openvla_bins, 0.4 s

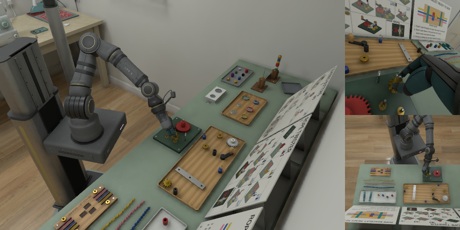R 9 81 1083, 43 66 62, 10 65 -76, 5, tips 13 26 104, 14 49 106, 5 37 53. Base. Camera 826, 0 -76 -65

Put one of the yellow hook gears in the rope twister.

128 134 133 128 128 128 0 128 128 128 128 128 128 128 128 128 128 128 128
